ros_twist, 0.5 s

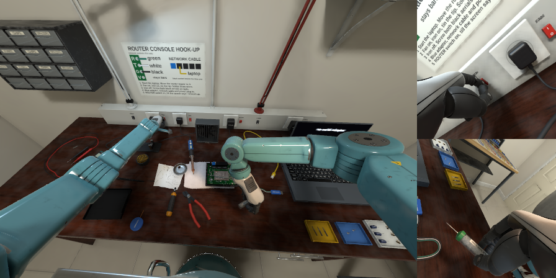R 346 -126 822, 0 0 -100, -83 -56 0, 11, tips 16 34 124, 21 60 127, 4 60 126. L 736 313 791, 30 8 -95, -92 -23 -31, 0, tips 33 -78 95, 28 -107 122, 5 -40 64. Base. Head 3 47. Camera 156 5 1343, 68 4 -73, 6 -100 0

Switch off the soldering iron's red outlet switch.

right_twist: {linear: {x: -0.014, y: -0.032, z: -0.008}, angular: {x: 0.01, y: 0.00, z: 0.92}}
right_gripper: {position: 0.000}
right_thumb: {thumb_x: 0.000, thumb_y: 0.000, thumb_z: 0.000}
right_index: {index_x: 0.000, index_y: 0.000, index_z: 0.000}
right_middle: {middle_x: 0.000, middle_y: 0.000, middle_z: 0.000}
left_twist: {linear: {x: -0.135, y: -0.014, z: 0.039}, angular: {x: 0.00, y: 0.06, z: -0.08}}
left_gripper: {position: 0.000}
left_thumb: {thumb_x: 0.000, thumb_y: 0.000, thumb_z: 0.000}
left_index: {index_x: 0.001, index_y: -0.001, index_z: 0.002}
left_middle: {middle_x: 0.000, middle_y: 0.000, middle_z: 0.000}
cmd_vel: {linear: {x: 0.000, y: 0.000}, angular: {z: 0.000}}
head: {pan: 0.00, tilt: 0.00}
